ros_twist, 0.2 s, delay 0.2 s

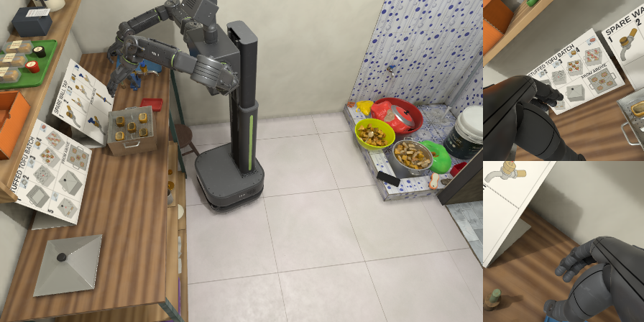R 479 -507 150, 9 11 -99, 95 -32 5, 31, tips 13 18 104, 20 61 105, 6 61 105, -8 34 56, -18 33 50. L 487 140 436, 0 0 -100, -100 0 0, 81, tips 13 10 103, 18 -89 104, 3 -90 105, -11 -90 102, -24 -88 86. Base. Camera 476 1242 1266, -25 -55 -80, -91 42 0

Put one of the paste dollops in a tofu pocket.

right_twist: {linear: {x: -0.014, y: -0.071, z: -0.175}, angular: {x: -0.20, y: 0.11, z: -0.10}}
right_gripper: {position: 0.030}
right_thumb: {thumb_x: 0.000, thumb_y: 0.000, thumb_z: 0.000}
right_index: {index_x: 0.000, index_y: 0.000, index_z: 0.000}
right_middle: {middle_x: 0.000, middle_y: 0.000, middle_z: 0.000}
right_ring: {ring_x: 0.000, ring_y: 0.000, ring_z: 0.000}
right_little: {little_x: 0.000, little_y: 0.000, little_z: 0.000}
left_twist: {linear: {x: 0.000, y: 0.000, z: 0.000}, angular: {x: 0.00, y: 0.00, z: 0.00}}
left_gripper: {position: 0.081}
left_thumb: {thumb_x: 0.000, thumb_y: 0.000, thumb_z: 0.000}
left_index: {index_x: 0.000, index_y: 0.000, index_z: 0.000}
left_middle: {middle_x: 0.000, middle_y: 0.000, middle_z: 0.000}
left_ring: {ring_x: 0.000, ring_y: 0.000, ring_z: 0.000}
left_little: {little_x: 0.000, little_y: 0.000, little_z: 0.000}
cmd_vel: {linear: {x: 0.000, y: 0.000}, angular: {z: 0.00}}
